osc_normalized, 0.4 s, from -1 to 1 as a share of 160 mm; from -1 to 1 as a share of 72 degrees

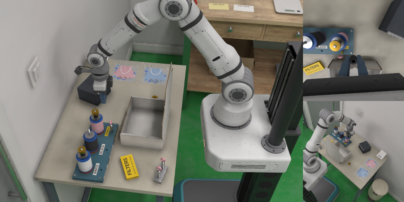R 582 -73 165, 0 0 -100, 0 -100 0, 17. Base. Camera 361 985 1182, 1 -72 -70, -100 -2 0

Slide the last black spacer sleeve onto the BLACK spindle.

[0.205, 0.587, 0.114, 0.002, 0.002, 0.085, 0.85, 0.000, 0.000, 0.000]
